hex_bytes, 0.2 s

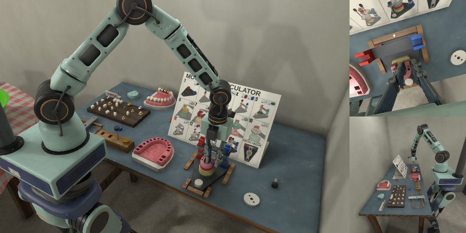R 148 669 708, 1 100 -1, 87 -1 -49, 21. Base. Camera 1586, 1 56 83, 100 -1 0

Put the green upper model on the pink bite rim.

8057FC708800800800D91800800800
